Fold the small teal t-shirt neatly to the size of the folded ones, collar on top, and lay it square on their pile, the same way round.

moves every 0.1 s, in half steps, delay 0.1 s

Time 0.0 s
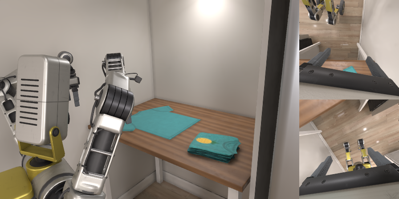C518 R467588466500600500560500420110e476548396 L401590528500600500440500580110e342558493

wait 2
L497500501
L492502502499500497500
L487504502498500495500
L484508505498500492500
L481510506498500492500e477516496
L478512506496500491500e475518495
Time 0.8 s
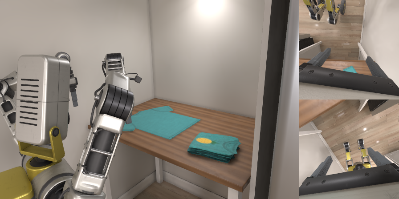C518 R467588466500600500560500420110e476548396 L397591529505600498440505580110e338562493

L477514505495500488500e469526499
L474518506496502486500e465534501
L477522505494504485500e464540503
L479526505494506485500e467546507
L482530504494506483500e467550507
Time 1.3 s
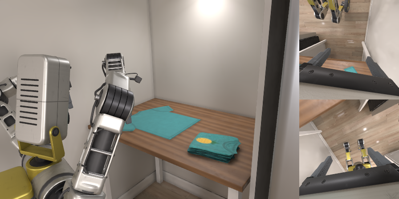C518 R467588466500600500560500420110e476548396 L391596530518598493444516581110e329572494

L487532502494508481500
L493534501494512481500
L501538498493516480500e477562517
L509538496493518480500e483566523
L517536494494520481500e490566526
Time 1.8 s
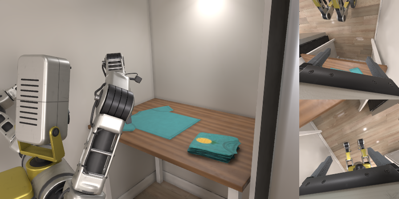C518 R467588466500600500560500420110e476548396 L390606530535592484458531586110e321588497

L525534491497522480500e496564528
L533534491499526481500e505560532
L540532490500530484500e514556537
L547530489500532484500e524552543
L551530490503536486500e529548543
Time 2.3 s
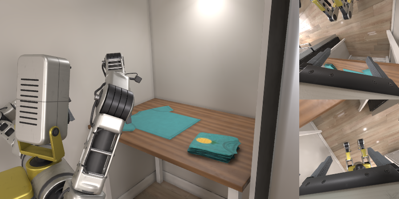C518 R467588466500600500560500420110e476548396 L400615528545585472487537592110e324604507

L556530490507538488500e539540549
L559532492509540491500e545530550
L561530493513542493500e551516549
L558528493515544497500
L556524494516542500500
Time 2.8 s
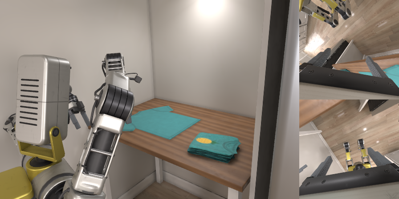C518 R467588466500600500560500420110e475549396 L414622526540584465523528593110e336611519

Re500498500 L551522494519540503500e556488535
L546518496520538504500e554476527
L545512497527540506500e554466525
L538510501526536507500e547464519
L528508504523530508500e541466513
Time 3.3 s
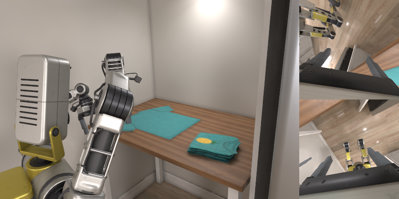C518 R467588466500600500560500420110e475548396 L428627525522593471557512581110e350605527

L522504505522528510500e536462509
L518500508522526510500e534460505
L513498509522522510500e527460501
L509496512520518509500e522462498
L507496513518516508500e518466496
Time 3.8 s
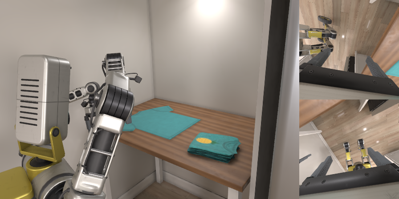C518 R467588466500600500560500420110e476548396 L432627527508599487574503567110e359594528

L504494514516512509500e515468494
L500494512514510508500e512474495
L500494509512508507500e507480495
L500496509509506505500e505484496
L499498506505504503500e502490496
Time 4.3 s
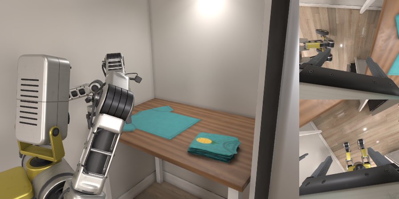C518 R467588466500600500560500420110e475548396 L432626530501600499579500561110e362587527

L499498502
L500500500502500501500
hold
hold
L500500500
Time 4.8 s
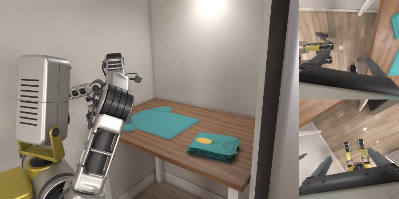C518 R467588466500600500560500420110e475548396 L432626530500600500580500560110e362587527

R500494500e500494500 L500494500e500494500
R500482500e500482500 L500482500e500482500
R500468500e500468500 L500468500e500468500
R500456500e499460502 L500454500e500460500
R500448500e499458502 L500448500e500456500
R500450500e499458502 L500452500e500456500
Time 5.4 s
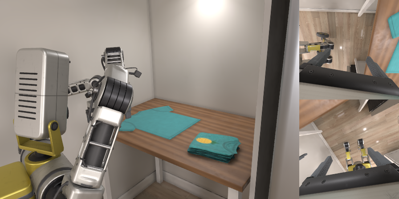C518 R467580466500600500560500420110e475540396 L432618531500600500580500560110e362578527

R500458500e500458500 L500456500e500458500
R500462500e500458500 L500460500e498458499
R500460500e500458500 L500460500e498458499
R500458500e500458500 L500458500e500458500
R500458500e500458500 L500458500e500460500
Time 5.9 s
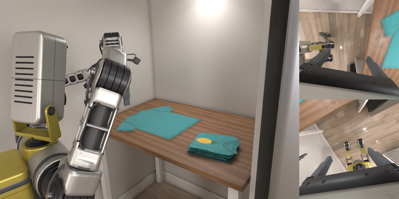C518 R467566466500600500560500420110e475529396 L432604530500600500580500560110e362567527

R500458500e500458500 L500460500e500460500
R500462500e501458498 L500462500e498460499
R500470500e504458497 L500470500e497462501
R500484500e504472497 L500482500e497476501
L500496500e500490500
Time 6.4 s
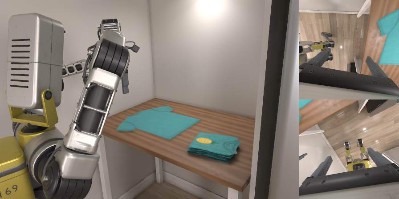C518 R467558466500600500560500420110e476518396 L432596530500600500580500560110e362557527

hold
hold
hold
R500498500
B504500506
B513500521
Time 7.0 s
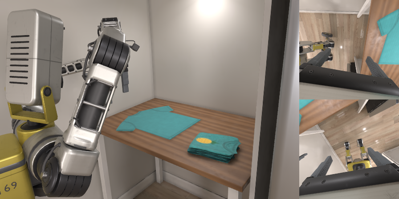C518 R467558466500600500560500420110e476518397 L432596531500600500580500560110e362557527

B525501539
L500502504 B534502552
B537502556
R499500502 B533501552
B524501539
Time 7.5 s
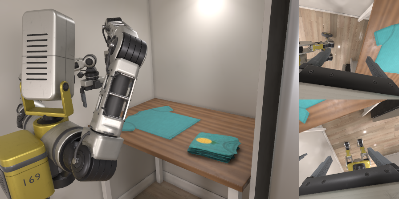C518 R468558488500600500574500432110e489518421 L422596545500600500568500574110e353557528

L499498497 B512500520
B508500505
R500498496 L502498496 B516500499
B532500498
B546500499
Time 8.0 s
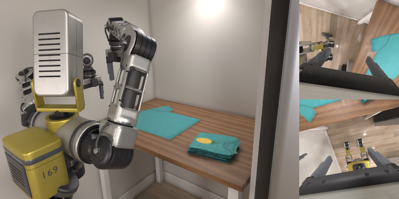C518 R471557496500600500576500435110e496518431 L424595552500600500565500576110e356557534

B555500499
B558500500
B555500500
B547500500
B535500499
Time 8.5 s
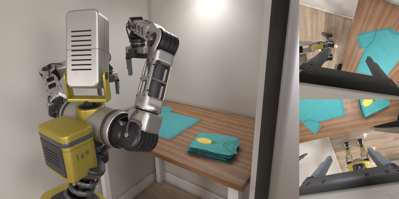C518 R490558517500600500576500435110e515518452 L442596573500600500565500576110e376557556

B520500500
hold
hold
hold
hold
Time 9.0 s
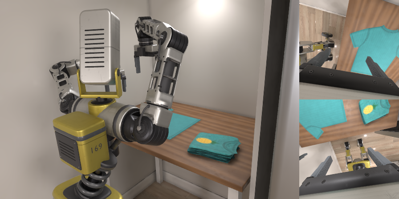C518 R494557522500600500576500435110e518518456 L446596578500600500565500576110e379557560

hold
hold
hold
R515532518500514500493 L501516507500500500493
R531566535500530500487 L500532512500500500487
